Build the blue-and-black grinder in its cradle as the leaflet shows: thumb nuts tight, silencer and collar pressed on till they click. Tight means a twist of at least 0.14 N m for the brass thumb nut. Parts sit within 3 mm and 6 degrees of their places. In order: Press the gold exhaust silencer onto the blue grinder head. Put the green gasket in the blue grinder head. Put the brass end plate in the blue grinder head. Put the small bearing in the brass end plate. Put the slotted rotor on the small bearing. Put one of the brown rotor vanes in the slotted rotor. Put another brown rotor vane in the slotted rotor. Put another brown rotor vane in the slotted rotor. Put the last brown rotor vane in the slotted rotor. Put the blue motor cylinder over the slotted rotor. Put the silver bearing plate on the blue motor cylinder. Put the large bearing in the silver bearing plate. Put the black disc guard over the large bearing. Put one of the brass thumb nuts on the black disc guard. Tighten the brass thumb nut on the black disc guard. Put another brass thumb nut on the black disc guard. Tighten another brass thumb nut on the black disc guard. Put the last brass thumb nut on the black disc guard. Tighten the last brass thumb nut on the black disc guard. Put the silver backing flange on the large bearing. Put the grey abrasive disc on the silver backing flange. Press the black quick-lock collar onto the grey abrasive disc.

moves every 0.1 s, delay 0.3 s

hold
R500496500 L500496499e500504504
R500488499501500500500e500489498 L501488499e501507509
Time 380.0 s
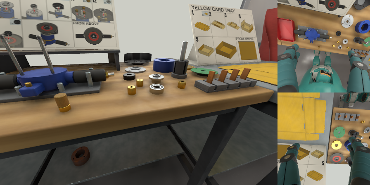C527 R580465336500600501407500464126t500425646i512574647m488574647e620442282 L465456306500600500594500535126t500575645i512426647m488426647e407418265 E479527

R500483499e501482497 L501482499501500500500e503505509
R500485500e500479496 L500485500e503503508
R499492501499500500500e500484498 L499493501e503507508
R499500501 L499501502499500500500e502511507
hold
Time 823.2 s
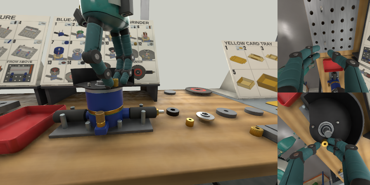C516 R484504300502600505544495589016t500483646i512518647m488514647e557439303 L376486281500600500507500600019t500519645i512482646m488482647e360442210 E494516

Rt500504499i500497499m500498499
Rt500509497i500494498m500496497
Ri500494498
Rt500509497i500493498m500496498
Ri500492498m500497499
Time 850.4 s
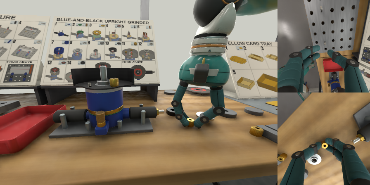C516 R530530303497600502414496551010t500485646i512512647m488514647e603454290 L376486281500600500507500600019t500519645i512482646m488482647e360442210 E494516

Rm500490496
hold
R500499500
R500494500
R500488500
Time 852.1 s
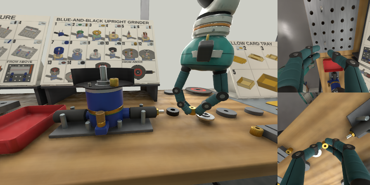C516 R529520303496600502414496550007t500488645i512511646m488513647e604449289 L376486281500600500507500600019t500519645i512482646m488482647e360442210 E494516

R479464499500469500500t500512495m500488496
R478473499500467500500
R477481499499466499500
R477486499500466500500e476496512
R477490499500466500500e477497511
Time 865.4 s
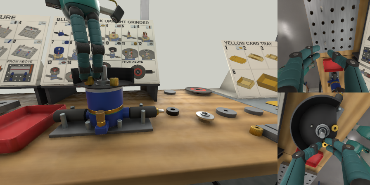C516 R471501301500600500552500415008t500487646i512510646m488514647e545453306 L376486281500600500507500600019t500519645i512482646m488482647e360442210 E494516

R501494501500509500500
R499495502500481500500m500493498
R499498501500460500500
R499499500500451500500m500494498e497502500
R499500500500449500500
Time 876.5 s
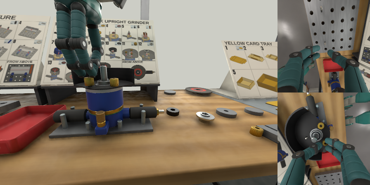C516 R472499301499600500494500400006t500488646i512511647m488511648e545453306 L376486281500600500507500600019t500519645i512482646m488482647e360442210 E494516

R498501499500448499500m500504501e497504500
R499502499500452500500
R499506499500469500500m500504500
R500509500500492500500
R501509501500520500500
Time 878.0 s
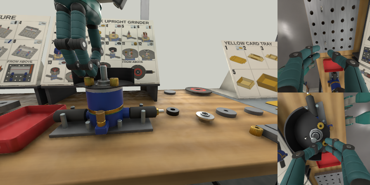C516 R472500301499600500490500400006t500488646i512511647m488511646e545453306 L376486281500600500507500600019t500519645i512482646m488482647e360442210 E494516

R499501499500449500500m500504501e497504500
R499502499500448500500
R498502499500452500500m500498498
R499505499500470500500m500496498
R500507499500492500500m500496498
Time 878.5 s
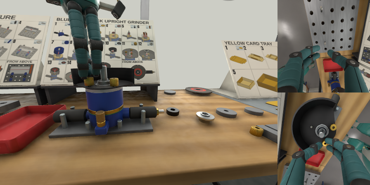C516 R471500301500600500562500422008t500488646i512511647m488515649e544455306 L376486281500600500507500600019t500519645i512482646m488482647e360442210 E494516

R501505500500519500500
R501503502500541500500e503496500
R501502502500551500500m500497499
R502502501500553500500
R502501501500553500500m500495498
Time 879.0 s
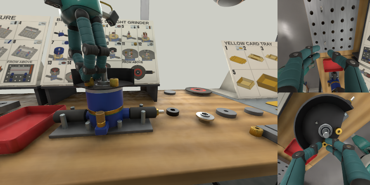C516 R471502301500600500574500432008t500487646i512511647m488513647e544457306 L376486281500600500507500600019t500519645i512482646m488482647e360442210 E494516

R502500501500549499500m500494498e503495500
R502497501500531499500
R501494502500509500500m500493498
R500494502500482500500m500493498
R499498501500460500500m500494498
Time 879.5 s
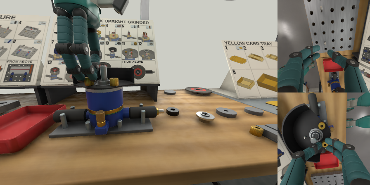C516 R472501301500600500492500400008t500487646i512511647m488514647e545455306 L376486281500600500507500600019t500519645i512482646m488482647e360442210 E494516

R499500500500450500500m500493498e498503500
R499500500500448500500m500494498
R498500500500448500500m500498499
R498501499500452500500m500503501
R499504499500470501500m500504501
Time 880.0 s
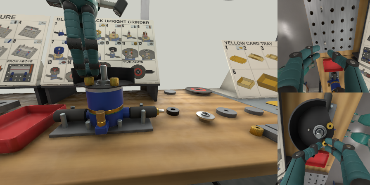C516 R471500301500600500546500411005t500488646i512511647m488508646e544455306 L376486281500600500507500600019t500519645i512482646m488482647e360442210 E494516

R500507499500493501500m500504501e501501500
R501507500500520500500
R501506501500541499500m500505503
R501506502500550499500
R501506502500553500500m500507504e502496500
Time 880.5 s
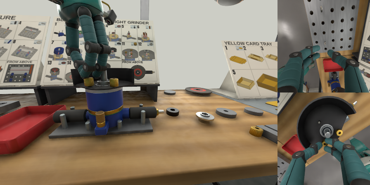C516 R471501301500600500583500444004t500488646i512511647m488507644e544457306 L376486281500600500507500600019t500519645i512482646m488482647e360442210 E494516

R502506501500553500500m500507505
R502505501500549499500m500507505
R501502501500532499500m500508505
R500499501500509499500m500508505
R499499501500482499500m500508504
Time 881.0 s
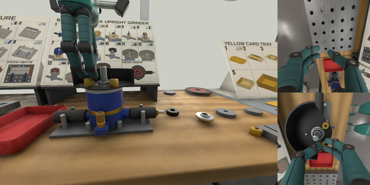C516 R472501301499600500507500400005t500488646i512511647m488508644e545455306 L376487281500600500507500600019t500519645i512482646m488482647e360442210 E494516

R498500499500460500500
R498501498500450500500
R498501499500448500500e498502500
R498500500500449500500m500499499
R499500499500452500500m500496498
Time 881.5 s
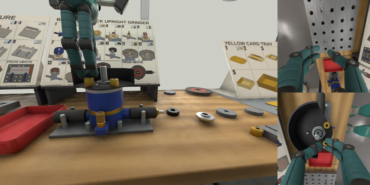C516 R471500301500600500519500402007t500488646i512511647m488512648e545455306 L376486281500600500507500600019t500519645i512482646m488482647e360442210 E494516

R499501499500470500500m500495497
hold
hold
R500500500500500501500
Rm500499500
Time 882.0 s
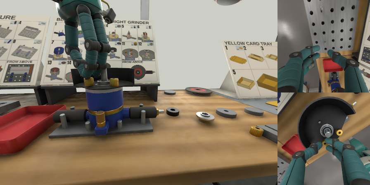C516 R471500301501600500586499449007t500488646i512511647m488512647e543457306 L376486281500600500507500600019t500519645i512482646m488482647e360442210 E494516

R500500500500500500500
R500501500
R500504500
R500508500500503500500m500499500
R501507501500521500500
R502503502500541500500e502496500
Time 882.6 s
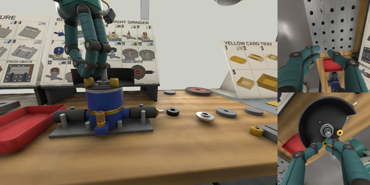C516 R471500301500600500586500449007t500488646i512511647m488512647e543457306 L376486281500600500507500600019t500519645i512482646m488482647e360442210 E494516

R502502502500551500500
R502502502500552499500m500498499
R502502501500552499500m500496499
R502501501500549499500
R502498501500531500500m500495499e504494500
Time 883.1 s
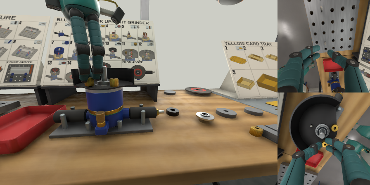C516 R471502301500600500551500414007t500488646i512511646m488513647e544457306 L376486281500600500507500600019t500519645i512482646m488482647e360442210 E494516

R501494501500508500500
R500495501501481500500m500494498
R499497501500460500500
R499499501500451500500m500495498
R499500500500449500500e498503500
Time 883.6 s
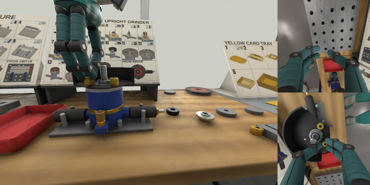C516 R472500301500600500490500401007t500488646i512511647m488513647e545454306 L376486281500600500507500600019t500519645i512482646m488482647e360442210 E494516

R498501499500448500500m500501500
R498501499500451500500m500503501
R499504499500470500500
R499507499500493501500
R500508500500520500500
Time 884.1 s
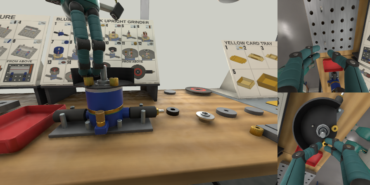C516 R471500301500600500569500428005t500488646i512511647m488508646e544456306 L376486281500600500507500600019t500519645i512482646m488482647e360442210 E494516

R501507501500541500500m500503502e503498500
R501506502500550500500m500504503e503496500
R501506502500553499500m500505504e503497500
R502506501500553499500m500505504
R502506501500550499500m500506505
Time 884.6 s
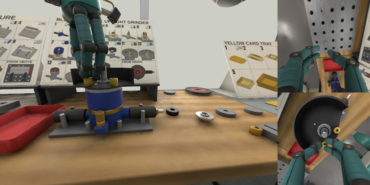C516 R471501301500600500567500426005t500488646i512511647m488508644e544457306 L376486281500600500507500600019t500519645i512482646m488482647e360442210 E494516

R501502501500532499500
R500499502500509499500m500507505
R499500501500481500500
R498501500501460500500m500506502
R498501499501451500500e498502500
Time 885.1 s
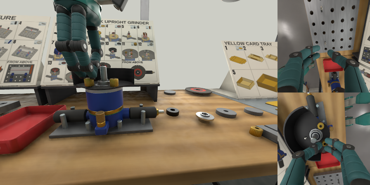C516 R472500301500600500490500401005t500488646i512511647m488509646e545455306 L376486281500600500507500600019t500519645i512482646m488482647e360442210 E494516

R499501499500449500500
R499501499500448500500
R499502499500452500500
R499505499500470500500m500501500
R499507499500492500500m500497498
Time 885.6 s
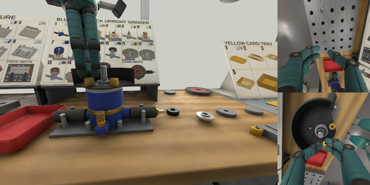C516 R471499301500600500554500416007t500488646i512511647m488512648e544456306 L376486281500600500507500600019t500519645i512482646m488482647e360442210 E494516

R501506500500520500500m500496498e501498500
R502503501500541500500m500495498
R502501501500550500500m500495498
R501501501500552500500m500494498
R502501501500552500500
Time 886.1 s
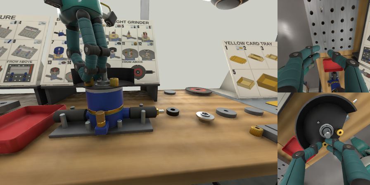C516 R471502301500600500583500445008t500488646i512511646m488515648e543458306 L376486281500600500507500600019t500519645i512482646m488482647e360442210 E494516

R502500501500548500500m500493497e503494500
R501496501500530500500
R501493502500507499500m500492497
R500494502500481500500t500502499m500492497
R499498501500459500500t500501500
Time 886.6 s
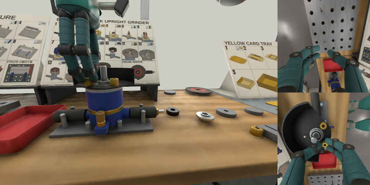C516 R472502301500600500505500400009t500487646i512511646m488514648e545456306 L376486281500600500507500600019t500519645i512482646m488482647e360442210 E494516

R499499500500449500500
R498500499500448500500t500499500m500500501e498503500
R498500499500448500500m500504502
R498501499500452500500
R498505499500470500500m500503501
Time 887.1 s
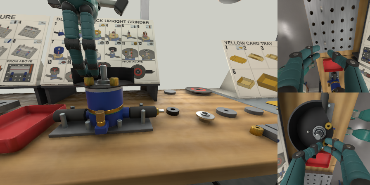C516 R471500301500600500537500407003t500489645i512511647m488507645e544456306 L376486281500600500507500600019t500519645i512482646m488482647e360442210 E494516

R500507500500493500500
R501508501500520500500m500502501
R501507502500541500500m500503502e503498500
R501506502500551500500m500504503
R501506502500553500500m500505503
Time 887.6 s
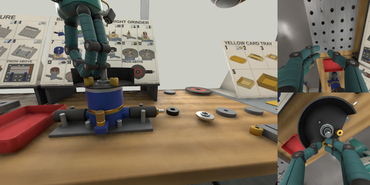C516 R471500301500600500585500448005t500488645i512511647m488509645e543458307 L376486281500600500507500600019t500519645i512482646m488482647e360442210 E494516

R502506501500553499500m500505504
R502506501500549499500
R501502501500532499500e502495500
R501499502500509499500m500506504
R500499501500482500500m500506504
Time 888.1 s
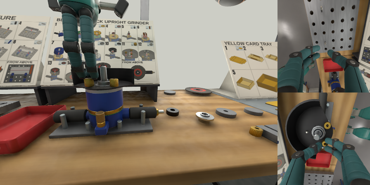C516 R471501301499600500515500401006t500488645i512511647m488509645e544457306 L376486281500600500507500600019t500519645i512482646m488482647e360442210 E494516

R499500500501460500500
R498501499501450500500
R498501499500449500500
R499501499500449500500m500504501e499494499
R499502499500452500500e501489499
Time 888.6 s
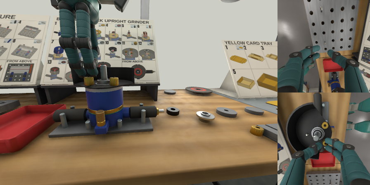C516 R471499301500600500519500402007t500488645i512511647m488511648e544456306 L376486281500600500507500600019t500519645i512482646m488482647e360442210 E494516

R500502499500470500500
R500501500500489500500m500499499
Rm500497498
hold
hold
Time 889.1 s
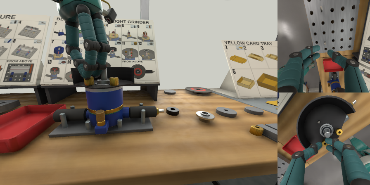C516 R471500301500600500585500448008t500488645i512511647m488514649e544455306 L376486281500600500507500600019t500519645i512482646m488482647e360442210 E494516

R500504500
R500507500500504500500
R500506501500521500500
R501503502500540500500m500499500e501495499
R502502502500550500500
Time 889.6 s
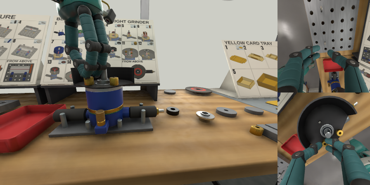C516 R471500301500600500586500449007t500488645i512511647m488512647e544455306 L376486281500600500507500600019t500519645i512482646m488482647e360442210 E494516

R502502502500553500500t500501500m500497499
R502502502500552499500m500496499
R502500501500548499500m500495498e503494500
R501496501500531500500m500493498
R501493501500508500500
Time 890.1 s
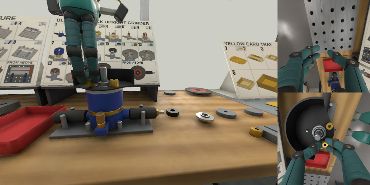C516 R471502301500600500524500403009t500487645i512511647m488515648e545455306 L376487281500600500507500600019t500519645i512482646m488482647e360442210 E494516

R500493502500481500500m500492498
R499498501500460500500
R498500501500450500500e497504500
R498500499500448500500m500501500
R498500498500448500500m500503501
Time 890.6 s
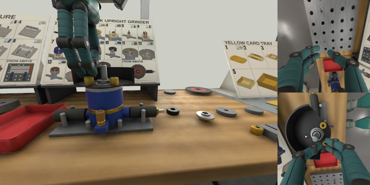C516 R472499302500600500509500400006t500488645i512511647m488510646e545452306 L376486281500600500507500600019t500519645i512482646m488482647e360442210 E494516

R498502499500452500500m500504501
R499504500500470501500
R500507500500493501500e502503501
R501507500500520500500e502498500
R501507501500541499500e503498500
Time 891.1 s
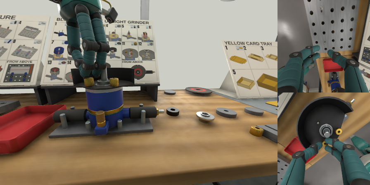C516 R471500301500600500584500446005t500488645i512511647m488510646e543455306 L376486281500600500507500600019t500519645i512482646m488482647e360442210 E494516

R501506502500550499500m500504503e502497500
R501506502500553499500e503498500
R502506502500554500500m500505504e503498500
R502506501500549500500e503497500
R501502501500531499500e502498500
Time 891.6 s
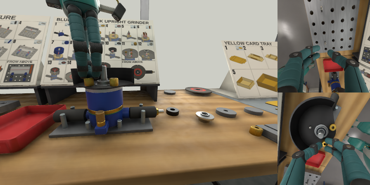C516 R471500301500600500552500415005t500488645i512511647m488509644e544454306 L376486281500600500507500600019t500519645i512482646m488482647e360442210 E494516

R500499501501509499500m500505504
R499499501501482499500
R498500500500460500500
R498500499500451500500m500504502
R498501499500449500500e497503500
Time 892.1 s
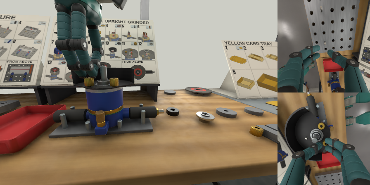C516 R472500301500600500494500400006t500488645i512511647m488511647e546452306 L376486281500600500507500600019t500519645i512482646m488482647e360442210 E494516

R499501499500448500500m500503501
R499501499500452500500
R500505499500470500500
R500508500500493500500m500500499
R500506501500520500500m500498498
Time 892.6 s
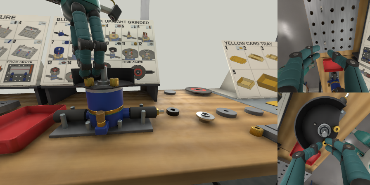C516 R471500301500600500576500435006t500488645i512511647m488512648e544454306 L376486281500600500507500600019t500519645i512482646m488482647e360442210 E494516

R501503501500541500500m500496498e503495500
R502501502500550500500m500495498
R502500501500551500500m500494498
R502500501500552500500m500493497
R502500501500549499500
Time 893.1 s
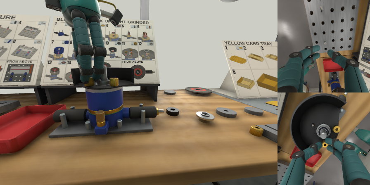C516 R471502301500600500559500419008t500488645i512511647m488515648e544455306 L376486281500600500507500600019t500519645i512482646m488482647e360442210 E494516

R501496501500530499500m500492497
R500493501501507500500m500491497e500493499
R500494501500480500500e500495499
R499498501500459500500m500493497e499502500
R499500501500450500500m500495498
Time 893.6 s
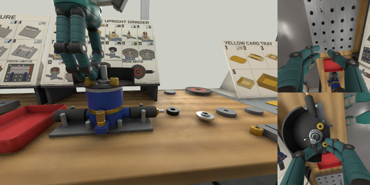C516 R472501301500600500488500401007t500488645i512511647m488513647e545454306 L376486281500600500507500600019t500519645i512482646m488482647e360442210 E494516

R498500499500448500500m500502501
R498499499500448500500m500504502e497503500
R498501499500452500500m500504502
R499505499500470500500
R500508500500493501500
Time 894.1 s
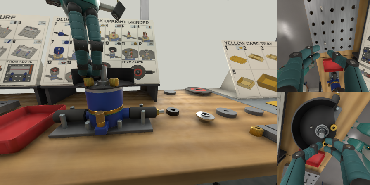C516 R471500301500600500562500422004t500488645i512511647m488507645e544455306 L376486281500600500507500600019t500519645i512482646m488482647e360442210 E494516

R501507501500520500500m500502501
R501507502500541500500
R501506502500550499500m500503503e502496500
R501506502500553499500m500503503e504496500
R502506502500554499500m500504503e503497500
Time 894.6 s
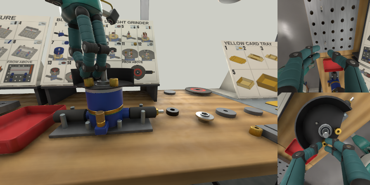C516 R471501301500600500574500432005t500488645i512511647m488509645e544456306 L376486281500600500507500600019t500519645i512482646m488482647e360442210 E494516

R502506501500550499500m500504503e503497500
R501502501501531499500m500504503
R501499502501509500500m500504504
R499499501500482500500m500504503
R498500500500460500500
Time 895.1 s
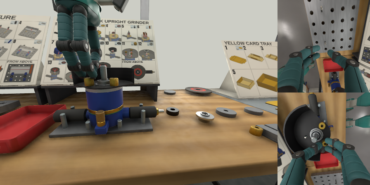C516 R472500301500600499498499400005t500488645i512511647m488510645e545453306 L376486281500600500507500600019t500519645i512482646m488482647e360442210 E494516

R498501499500450500500
R499501499500449500500e497503500
R499500499500448500500
R499500499500452500500
R499501500500470500500m500501500
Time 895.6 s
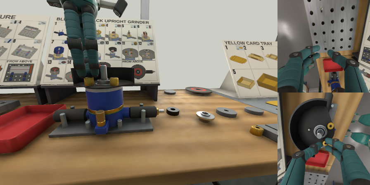C516 R471499301500600500546500411006t500488645i512511647m488511647e544454306 L376486281500600500507500600019t500519645i512482646m488482647e360442210 E494516

Rm500498498
hold
hold
R500504499m500498499
R500508500500503500500
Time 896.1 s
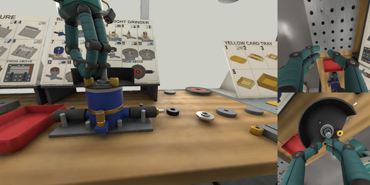C516 R471500301500600500586500449007t500488645i512511647m488512647e543456306 L376486281500600500507500600019t500519645i512482646m488482647e360442210 E494516

R500508501500521500500
R500507502500541500500e503498500
R501506502500550500500m500501502e504496500
R501506502501552500500e503497500
R502506502501553499500m500501503e502497500
R502505502500550499500
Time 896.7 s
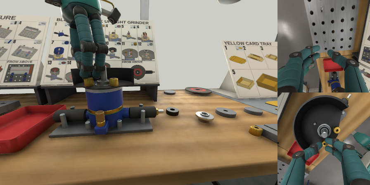C516 R471501301500600499567500426006t500488645i512511647m488510645e544456306 L376486281500600500507500600019t500519645i512482646m488482647e360442210 E494516

R501502502500531499500m500501503
R501499502500508499500
R500499502501481500500m500501502
R499500501501460500500
R498501499500451500500
